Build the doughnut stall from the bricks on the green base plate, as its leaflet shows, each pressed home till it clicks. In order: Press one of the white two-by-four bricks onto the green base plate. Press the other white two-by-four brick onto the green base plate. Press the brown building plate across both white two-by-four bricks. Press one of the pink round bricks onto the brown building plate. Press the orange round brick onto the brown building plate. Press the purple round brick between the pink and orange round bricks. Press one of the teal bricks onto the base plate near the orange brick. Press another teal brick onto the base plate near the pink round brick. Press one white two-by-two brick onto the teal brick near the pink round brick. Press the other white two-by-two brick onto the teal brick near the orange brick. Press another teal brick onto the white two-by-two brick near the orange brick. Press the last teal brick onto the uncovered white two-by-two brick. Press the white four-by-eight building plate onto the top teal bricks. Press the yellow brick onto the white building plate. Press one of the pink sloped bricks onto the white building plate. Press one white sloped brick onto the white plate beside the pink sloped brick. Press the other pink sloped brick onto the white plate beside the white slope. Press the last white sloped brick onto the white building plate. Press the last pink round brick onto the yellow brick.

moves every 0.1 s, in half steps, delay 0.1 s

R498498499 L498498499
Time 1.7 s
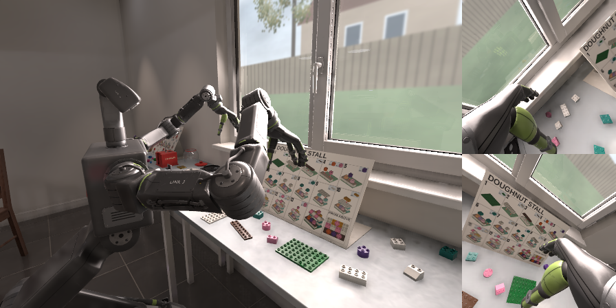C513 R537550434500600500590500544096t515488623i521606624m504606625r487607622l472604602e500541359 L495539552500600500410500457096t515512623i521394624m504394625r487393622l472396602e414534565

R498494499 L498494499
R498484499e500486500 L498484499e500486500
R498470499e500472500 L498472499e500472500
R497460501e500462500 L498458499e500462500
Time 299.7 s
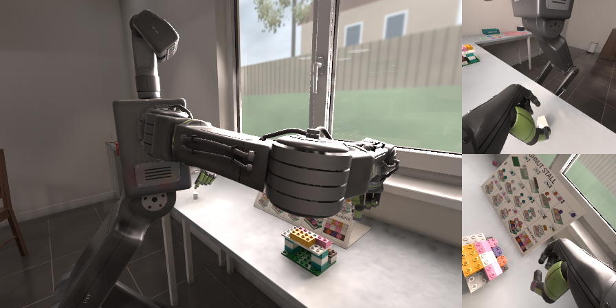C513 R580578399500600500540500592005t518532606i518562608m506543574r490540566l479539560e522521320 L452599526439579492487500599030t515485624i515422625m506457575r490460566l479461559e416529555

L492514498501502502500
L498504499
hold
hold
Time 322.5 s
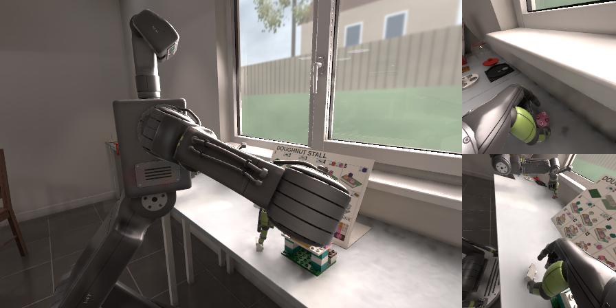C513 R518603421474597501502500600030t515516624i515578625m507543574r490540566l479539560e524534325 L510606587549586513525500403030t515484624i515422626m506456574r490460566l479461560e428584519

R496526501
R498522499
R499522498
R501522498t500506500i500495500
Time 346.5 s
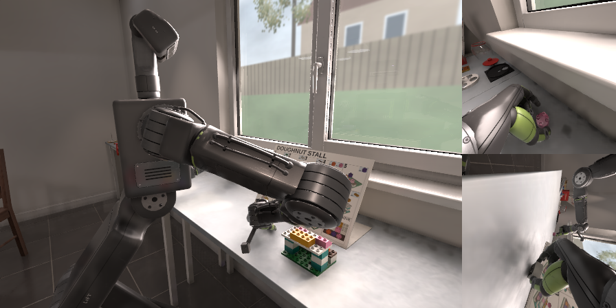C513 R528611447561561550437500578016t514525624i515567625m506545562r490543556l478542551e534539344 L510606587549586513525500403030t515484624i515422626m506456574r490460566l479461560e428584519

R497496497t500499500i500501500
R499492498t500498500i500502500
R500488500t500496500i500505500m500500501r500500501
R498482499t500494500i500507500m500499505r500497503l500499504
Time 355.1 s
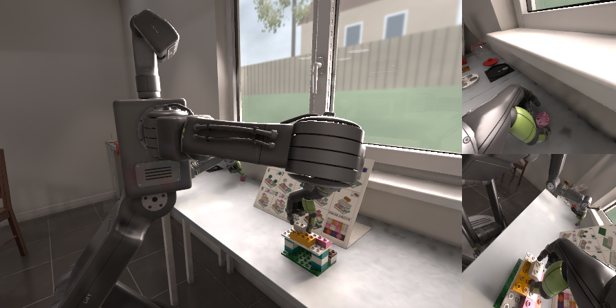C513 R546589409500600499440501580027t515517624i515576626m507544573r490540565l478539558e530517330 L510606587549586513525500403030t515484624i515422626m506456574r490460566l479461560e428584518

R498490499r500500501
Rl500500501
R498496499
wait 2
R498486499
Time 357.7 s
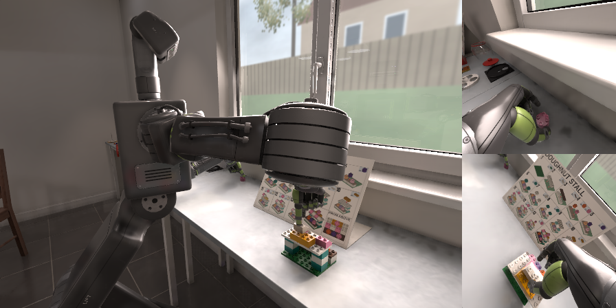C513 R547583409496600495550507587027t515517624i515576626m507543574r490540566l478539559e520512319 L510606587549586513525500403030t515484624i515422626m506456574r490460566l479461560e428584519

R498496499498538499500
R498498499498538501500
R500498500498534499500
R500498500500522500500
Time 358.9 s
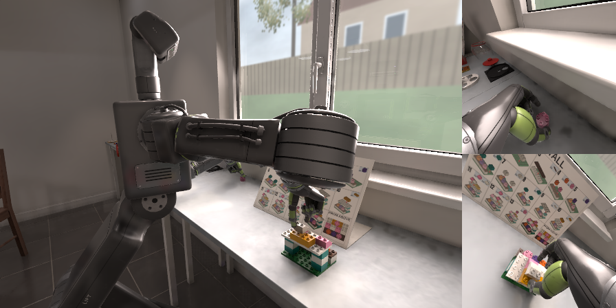C513 R547587410493600495580508559027t515517624i515576626m507543574r490540566l478539559e525515324 L511606587549586513525500403030t515484624i515422626m506456574r490460566l479461560e428584519

R497510497i500495500
R498502499t500504500i500494500
Rt500504500i500494500
Ri500499500
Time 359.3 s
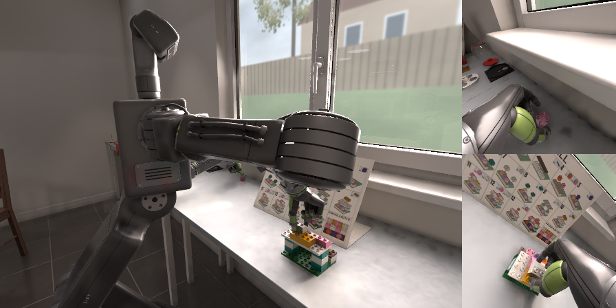C513 R547590410493600495580508559019t515523624i515570626m507543574r490540566l478539559e526515324 L510606587549586513525500403030t515484624i515422626m506456574r490460566l479461560e428584518

Rt500501500
Rt500504499i500494498l501500500
Rt501509498i501488497m500500497r500500497l501500498
Rt501512497i502485496
Rt501512497m500500497r500500497l501500497
Rm500500497r500500497
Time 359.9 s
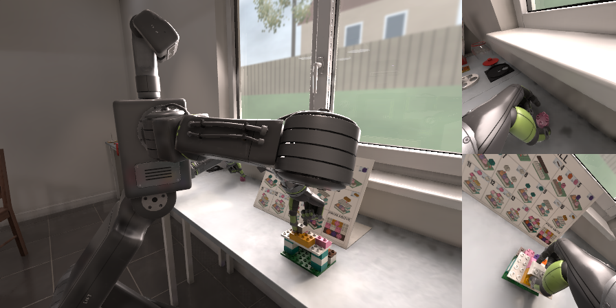C513 R547590410493600495580509559015t515525624i515567625m507544572r490540564l479539558e526515324 L510606587549586513525500403030t515484624i515422626m506456574r490460566l479461560e428584518

R498496499m500500497l501500498
R498494499m500500497r500500497l500500498
R498490501m500500497r500500497l500500498
R496488505500502500500
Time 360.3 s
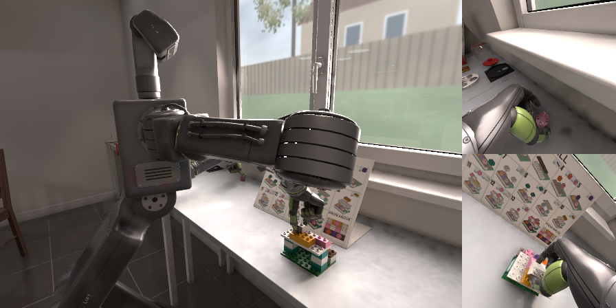C513 R547590410493600495580509559015t515525624i516567625m507544568r490540561l479540555e525515324 L510606587549586513525500403030t515484624i515422626m506456574r490460566l479461560e428584518

R495490517m500500497r500501497l500501498
R494492529500502500500
R491496539500504500500m500500497l500501498
R491500541500504500500
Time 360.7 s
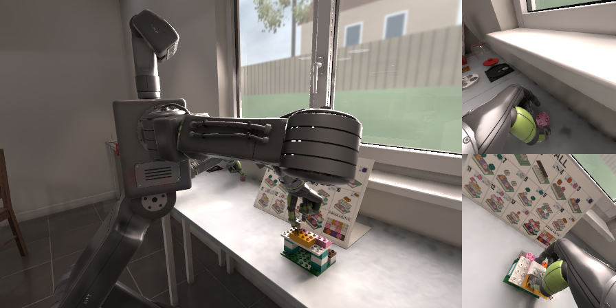C513 R546588414493600495581509558015t515525624i516567625m507544565r490541557l479540553e530515330 L510606587549586513525500403030t515484624i515422626m506456574r490460566l479461560e428584518

R492504529500504500500m500501498r500501499l500501499
R494508515
R497512503
R499516498m500501500r499501499
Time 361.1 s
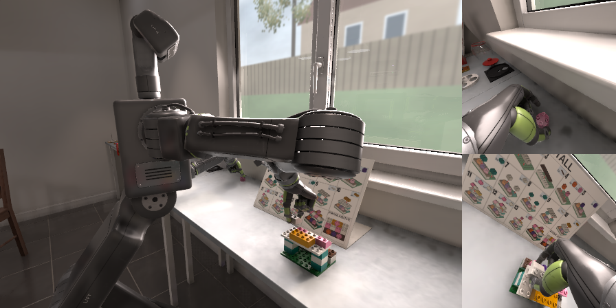C513 R545589420493600495582509556016t515525624i516567625m507544563r490542557l478541551e533516335 L511606587549586513525500403030t515484624i515422626m506456574r490460566l479461560e428584518

R499514498
R499510498
hold
hold
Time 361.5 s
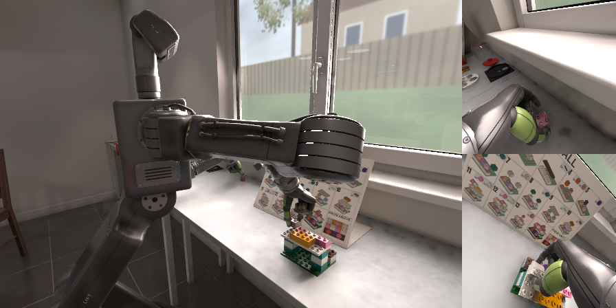C513 R545593420493600495582509556016t515525624i516567625m507545563r490542556l478542551e533518335 L510606587549586513525500403030t515484624i515422626m506456574r490460566l479461560e428584518

R498500499
hold
R500498500
hold
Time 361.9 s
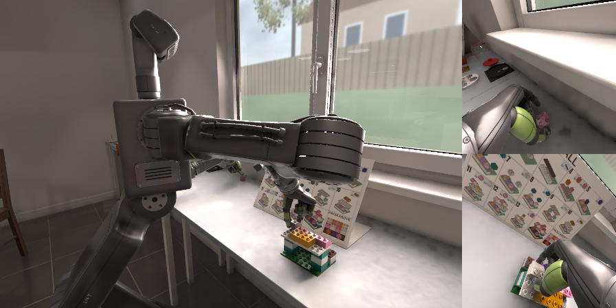C513 R545593420493600495582509556016t515525624i516567625m507545563r490542556l478542551e533518335 L510606587549586513525500403030t515484624i515422626m506456574r490460566l479461560e428584518

hold
hold
R497500495500496500500
R496504491500494500500e496494493
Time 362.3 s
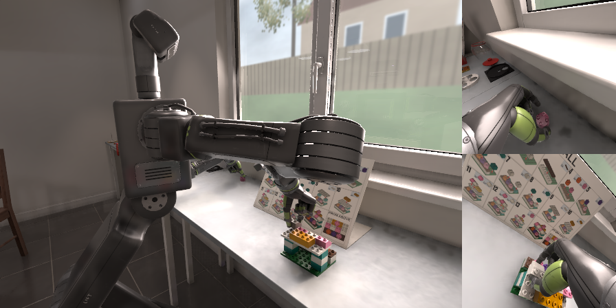C513 R545593420493600495582509557016t515525624i516567625m507545563r490542556l478542551e533518335 L510606587549586513525500403030t515484624i515422626m506456574r490460566l479461560e428584518

R498506491
R501504496
R501504496
R499504498
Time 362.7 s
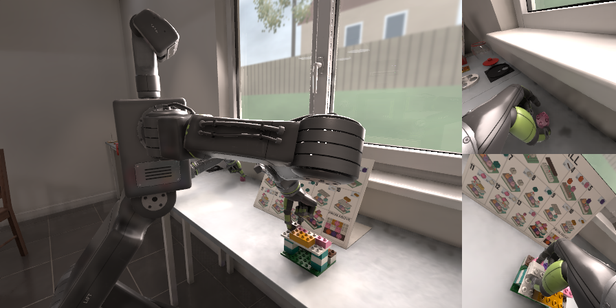C513 R545594419493600495581509558016t515525624i516567625m507545563r490542556l478542551e533517334 L510606587549586513525500403030t515484624i515422626m506456574r490460566l479461560e428584518

R500502500
R501500502
R498498501
R494498500
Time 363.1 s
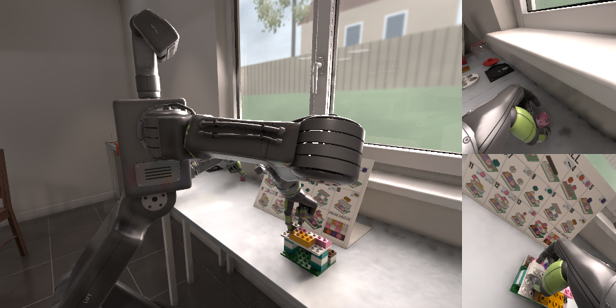C513 R545595419493600495581509558016t515525624i516567625m507545563r490542556l478542551e533518334 L510606587549586513525500403030t515484624i515422626m506456574r490460566l479461560e428584518

R493498496
R495498495
R502498494
R505498497
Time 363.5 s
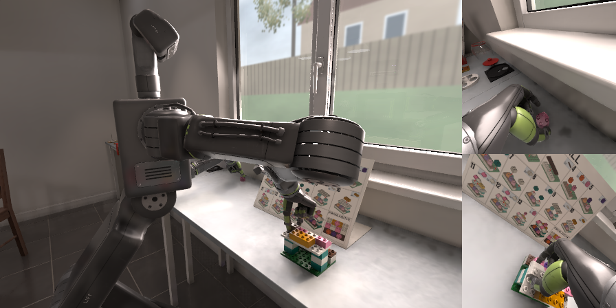C513 R544595418493600495581509558016t515525624i516567625m507545563r490542556l478542551e532518334 L510606587549586513525500403030t515484624i515422626m506456574r490460566l479461560e428584518

R502500501
R498500501
hold
hold
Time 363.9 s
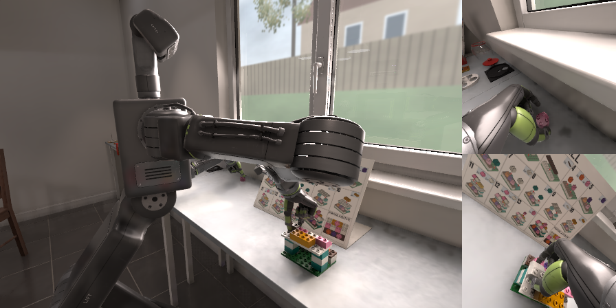C513 R545595419493600495581509558016t515525624i516567625m507545563r490542556l478542551e532518334 L510606587549586513525500403030t515484624i515422626m506456574r490460566l479461560e428584518

hold
hold
R496498499
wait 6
R498500499
Rt502509498i501491498r500501500
R498500499t500503499i500497499r500501500
Rt500499500i500501500r500499500
Rt500497500i500503500r500499500
Rt500497500i500503500
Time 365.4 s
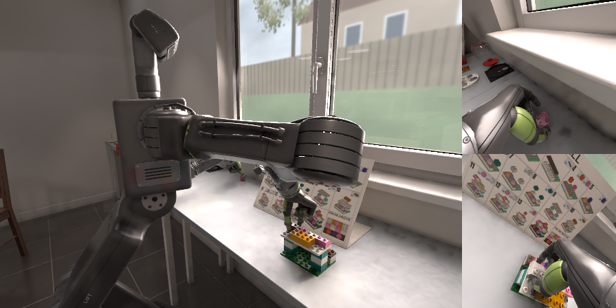C513 R545595419493600495581509558018t515524624i515568625m507545563r490542556l478542551e533518334 L510606587549586513525500403030t515484624i515422626m506456574r490460566l479461560e428584518

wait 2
Rt500498500
Rt500497500i500502500
R498498499t501496500
R498494499t501499500i500502500m500499503r500499502l500499501
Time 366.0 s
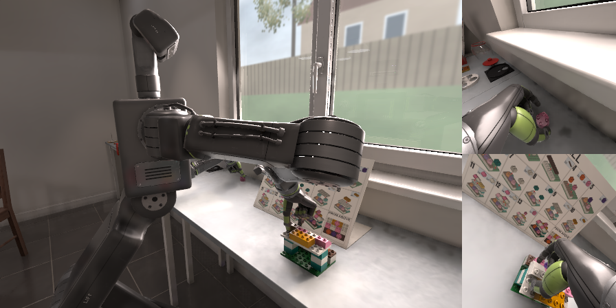C513 R545595419493600495581509558022t515521624i515571625m507545563r490542556l478542551e533518334 L510606587549586513525500403030t515484624i515422626m506456574r490460566l479461560e428584518

R498484499i500502500m500498507r500499504l501497503
R499476498t500500501i499500500m499498511r500499510l501498508
R501470498t500504500i500495499m499499508r500500507l501499506
R500468500500496500500t500503500i500498500m500500505r500500506l500500505
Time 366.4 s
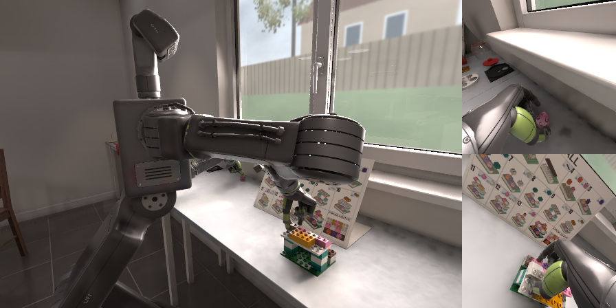C513 R545593419493600495581509558024t515519624i515573625m507543569r490540561l479539555e532517333 L510606587549586513525500403030t515484624i515422626m506456574r490460566l479461560e428584518

R498476499502484499500t500504500i501497500m500501501r500500501l500500501
R496490499502472499500i500500501m500501501r500500501l500500501
R497498497502466501500t500503500i500497500
R499498498502464501500t499501500i499499500e489488487
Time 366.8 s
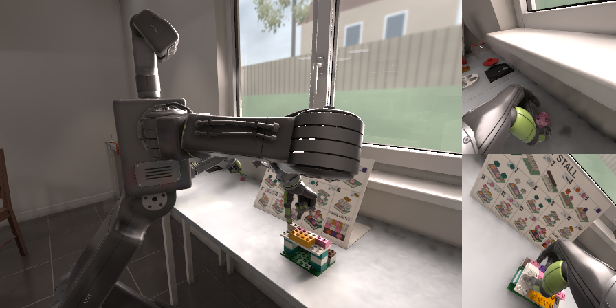C513 R544588419494600495574508567019t515523624i516570625m506543574r490540566l478539559e530515331 L510606587549586513525500403030t515484624i515422626m506456574r490460566l479461560e428584518

R497498497502464499500t500503499i500496499
R497496497502464499500t500499500i500501500
R497496497502464501500t500503500i500496500m500500499r500500499
R499498498502464501500t500501501i500500501m500500501r500499500
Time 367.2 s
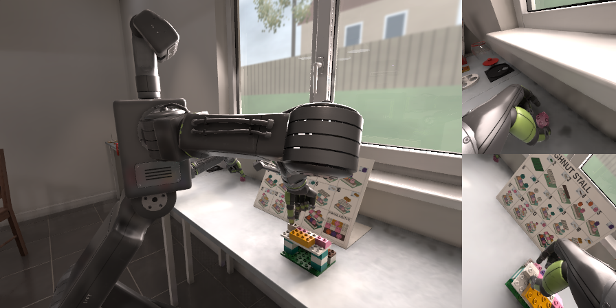C513 R544588418496600495553507585015t515525624i515568625m506544574r490541566l478539560e528513328 L510606587549586513525500403030t515484624i515422626m506456574r490460566l479461560e428584518

R499498498502464501500t500503500i500497500m500500499
R497496497502464499500t500501500i500499500m500500501e499486502
R497496497502464499500
R497498497502464499500t500499500r500501500
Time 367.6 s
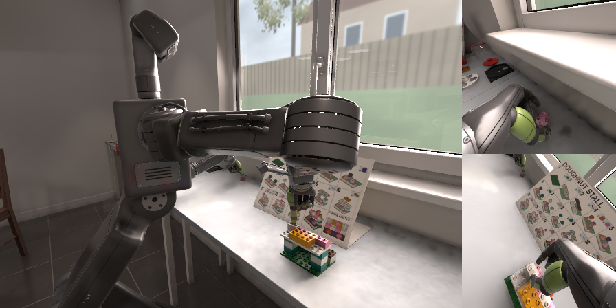C513 R544588418497600495528505596013t515527624i516567625m506544574r490540566l478539560e527510327 L511606587549586513525500403030t515484624i515422626m506456574r490460566l479461560e428584518

R496498499502462501500t500504499i500495499m500500499r500501499l501500499
R496498499502462501500t500502500i500498500m500501500r500501500l501500500
R497498497502464499500t500503500i500496499m500500499
R497498497502464499500t500500501i500500501m500500501r500500501
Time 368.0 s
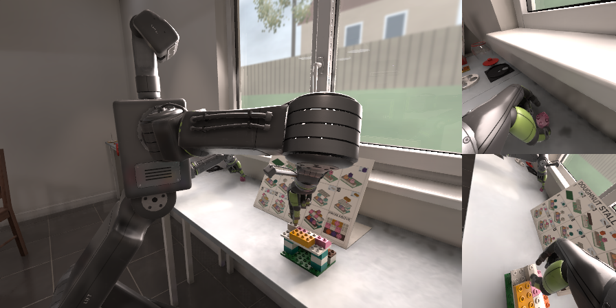C513 R544588418498600496498504600010t515529624i516564625m506544574r490541566l479539559e528511328 L511606587549586513525500403030t515484624i515422626m506456574r490460566l479461560e428584519

R497496497502464501500t500502500i500497500m500499500r500499500
R497496497502464501500t500501500i499500500m500500501e510504515
R497498497502464499500t500504499i500496499m500500499r500500499
R496496499502464499500t500499500i500499500m500501500r500501500
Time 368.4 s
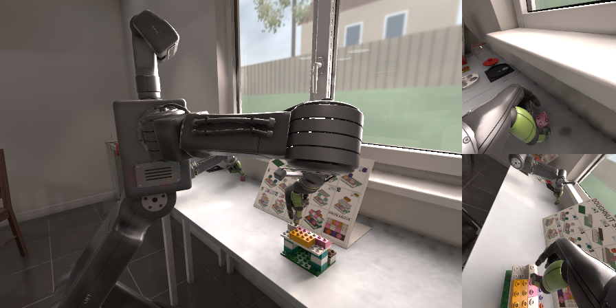C513 R543588417499600498471502596007t515530624i515562625m506543574r490540566l479539559e530513330 L511606587549586513525500403030t515484624i515422626m506456574r490460566l479461560e428585519

R497496497502464499500t500503499i501495499m500500499r500500499l500500499
R499498498502464501500t500501501i500500501m500500501r500500501l499500500
R499498498502464501500t500503500i500498500m500499500r500500499l500500499
R497498497502466499500t499500501i499502501m500500501r500500501l500500501
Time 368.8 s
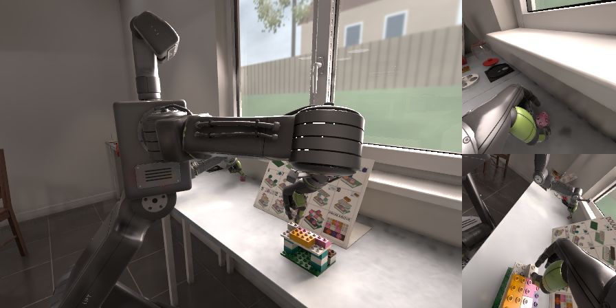C513 R543587417500600500447500585004t516533624i516560625m506543574r490540566l478539559e532515334 L510606587549586513525500403030t515484624i515422626m506456574r490460566l479461560e428584519

R496498499501478498500
hold
Ri500501500
hold
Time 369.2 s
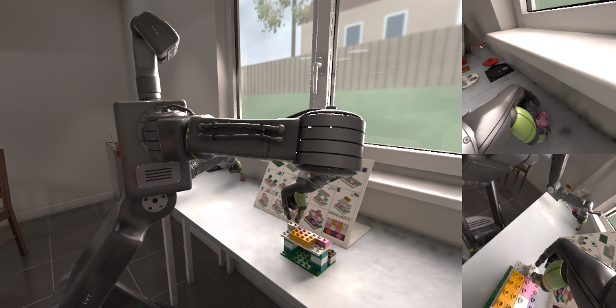C513 R543587417501600500436500577005t515532625i515561626m506543574r490540566l478539560e533515335 L510606587549586513525500403030t515484624i515422626m506456574r490460566l479461560e428584519

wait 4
R501500498t500506500i500494500
R501504496499502502500
R499508496t500506500i501494500
R499510498t500506500i501493500
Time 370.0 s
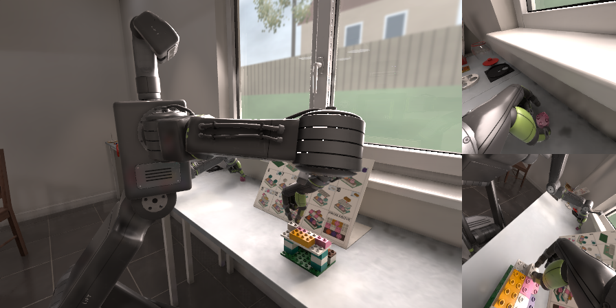C513 R543588417500600500437500577000t515537625i516557626m506544575r490540566l478539560e533516335 L510606587549586513525500403030t515484624i515422626m506456574r490460566l479461560e428584519

R499514498t500505500
R499518496498500499500t500503499r500500499e504500507
R501522496496500501500t501508497i501493497m500500498r500500498l500500498
R504526495t501510496i501492497m500500497r500500497l501500497
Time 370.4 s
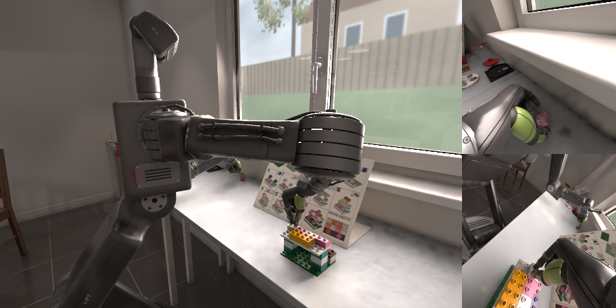C513 R543589416500600500437500577000t515539625i517552625m506544575r490540566l478539560e534516336 L510606587549586513525500403030t515484624i515422626m506456574r490460566l479461560e428583518

R504530493496500499500t501512495i501492496m500500497r500500497
R504530493t501513495i501492497m500500497r500500497l501501497
Rt502512496i502490496m500500497r500500497
R497524495498500501500m500500497r500500497l500500498
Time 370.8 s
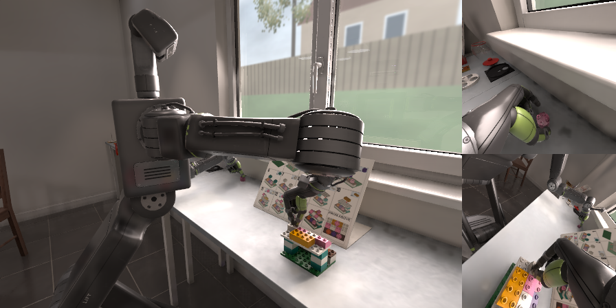C513 R544590416500600498437501578000t515541623i517551625m506544571r490540562l479540556e534516337 L510606587549586513525500403030t515484624i515422626m506456574r490460566l479461560e428584518

Rm500500497r500500497l500500498
Rm500500497l500500498
R497522495t502513495i502487494m500500497r500501497l500501498
R497510495501500502500t502516494i502484493m500500497l500501498 L502508499
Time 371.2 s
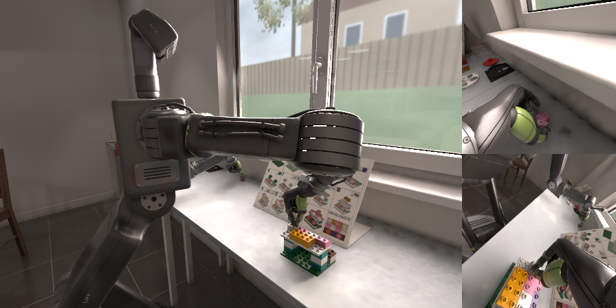C513 R544590416500600498437502578000t515542623i517551625m506544567r490540559l479540554e534516337 L510606587549586513525500403030t515484624i515422626m506456574r490460566l479461560e428584518

R499496498504500501500 L502518499500502500500
R499488498504500501500t502511496i501490495m500500501r500500501l500500501 L501522498
R499482498t500499499i496502499m500500506 L497520497t500495500i500505500
R496476499t500491501i495510501m500499508r500500505l500498506 L497514497
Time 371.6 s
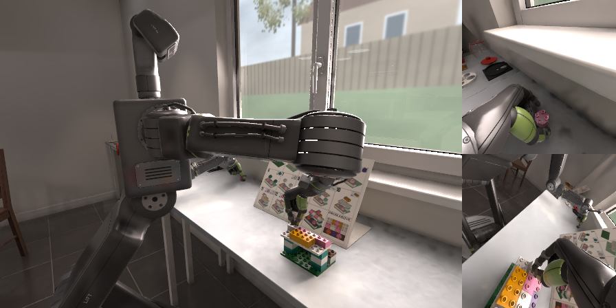C513 R544590416500600499437500578000t515542624i521550625m506544565r490541558l478541552e534516336 L511609587549586512524500403030t515484624i515422626m506456574r490460566l479461560e428584518

R496476499t500491501i497510501m500500507r500499505l500499503 L496506499i500505500
R498480499i498508501m500500504 L498502499t500496500i500506500
R500486500l501500502 Lt500496500i500506500
Rr500500502 L500498500i500506500
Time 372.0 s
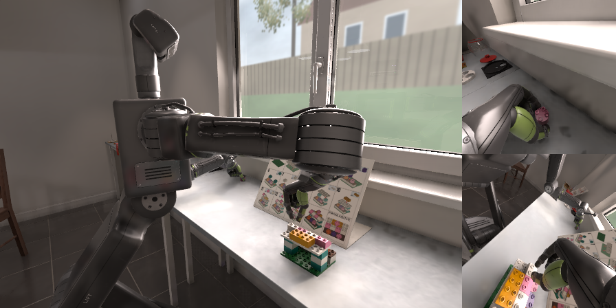C513 R544585416500600500437500578003t515533624i516560626m506543573r491540563l478539557e533515335 L510612586549586512524500403023t515479624i515428626m506456574r490460566l479461560e427585517

Lt500496500i500506500
Rl500500502 Lt499496500i500506500
Rr500501501 L498498499t500497499i501505499
Lt501489497i502511496m500500498r500500498l500500498
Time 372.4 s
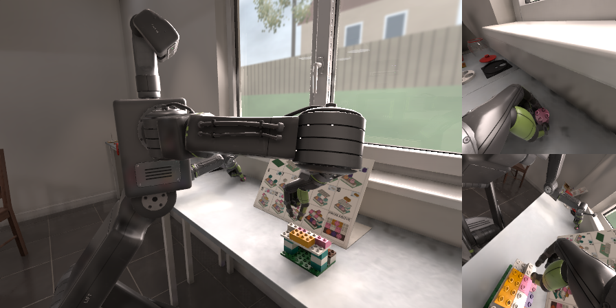C513 R544585416500600500437500578005t515532625i515561626m507543574r491540565l479539559e533514335 L511612587549586512524500403017t515477625i515433626m506456574r490460566l479461560e428585517

R498498499 Lt502481495i503518494m500500497r500500497
L498496499t502479495i503519494l501500497
L497478497m500500497r500500497l501499497
L494458492500504500500i502519494m500500497r500500497
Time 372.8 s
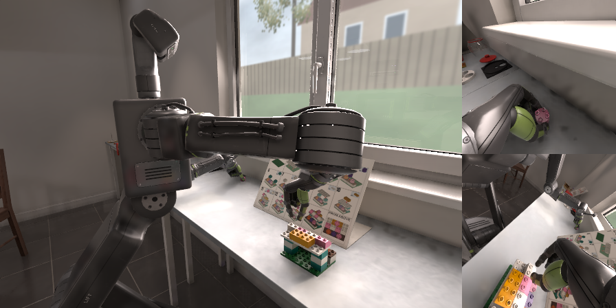C513 R544585416499600500437500578005t515532625i515561626m507543574r491540566l479539560e533514335 L511612587549586512524500403015t515476624i516435625m506456572r490460563l479461558e427585517

L480448467498514501500m500500497l501500498e467494514
L467450441493524502500m500500497r500500497l500500498
L457456424491532504500
L455458415491536504500m500500497r500499497l500500498
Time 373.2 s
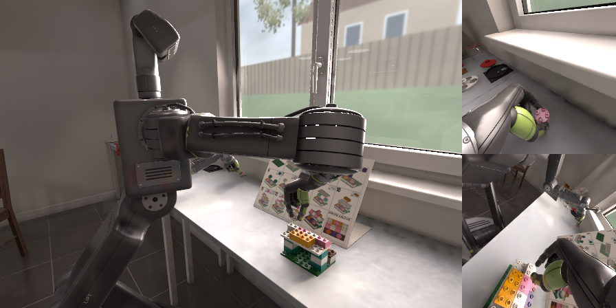C513 R544585416499600500437500578005t515532625i515561626m507543574r491541566l479539560e533515335 L507602580549587506515498401015t515475624i515434625m507456568r490460560l479460555e421584519

L459462408490536506500
L466464405490536506500m500500497r500499498l500499498
L473464405490534506500e455486506
L477462402492534508500
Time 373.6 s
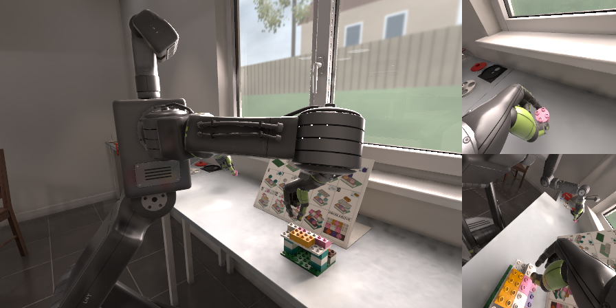C513 R544584416499600500437500578005t515532625i515561626m507543574r491541566l479539560e533515335 L498594560545588488489492401015t515475624i515434625m507456565r490459557l479460552e407582518

L487462399492530508500m500499499r500499499l500499499
L499464398492526506500
L515464400493522504500
L529466402495520505500
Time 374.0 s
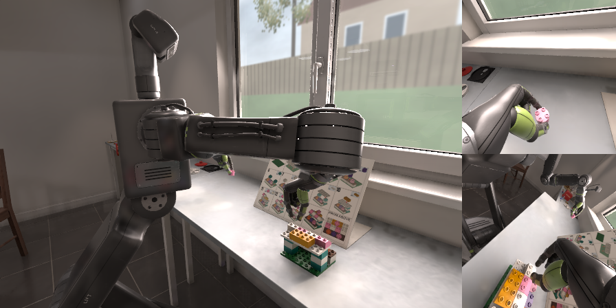C513 R544584416499600500437500578005t515532625i515561626m507543574r491541566l479539560e533515335 L496586535535590473466485407015t515475624i515434625m507455563r490458556l478459551e407581520

L543468404495514505500
L551474406497510503500
L556480410498508499500
L560488411499508498500
